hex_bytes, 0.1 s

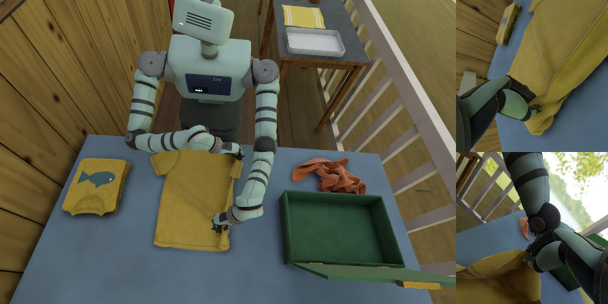R 76 789 472, 31 95 -1, 95 -31 -4, 0, tips 14 37 103, 19 48 105, 4 45 104. L 28 843 199, 13 95 -27, 98 -16 -11, 0, tips 14 -35 103, 18 -48 105, 3 -48 104. Base. Camera 1697, 4 85 53, 100 -5 0

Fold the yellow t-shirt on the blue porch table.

80984487B7D77F77F9FFF80080080080080080080080080080C82F8118087FE7F9FE5800800800800800800800800800800800800
